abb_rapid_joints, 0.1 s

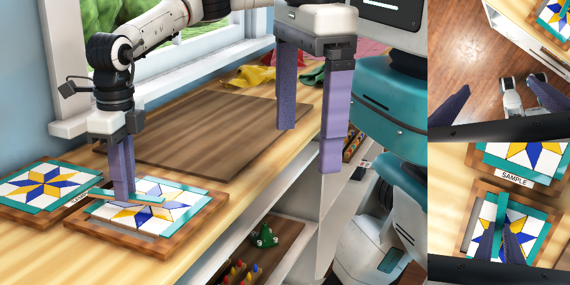R joints 85 18 -98 65 -91 80 78, 563 -116 56, 0 0 -100, -51 -86 0, 19. L joints 102 49 -80 125 108 -101 78, 340 180 252, 0 0 -100, 0 -100 0, 128. Torso joints 336. Base. Camera 571 701 485, -20 -90 -39, -97 22 -2
T_ROB_R: MoveAbsJ [84.7,18.0,-97.7,65.0,-90.6,79.7,78.0], vmax, fine, tool0;
T_ROB_R: g_MoveTo 18.5;
T_ROB_L: MoveAbsJ [102.0,49.3,-80.2,125.3,107.6,-100.7,78.3], vmax, fine, tool0;
T_ROB_L: g_MoveTo 128.0;
Set_torso [336.2];
Set_base [0.0,0.0,0.0];

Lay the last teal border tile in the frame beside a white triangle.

T_ROB_R: MoveAbsJ [83.9,9.7,-97.1,55.9,-90.4,79.8,84.7], vmax, fine, tool0;
T_ROB_R: g_MoveTo 13.0;
T_ROB_L: MoveAbsJ [102.0,49.4,-80.2,125.3,107.6,-100.7,78.2], vmax, fine, tool0;
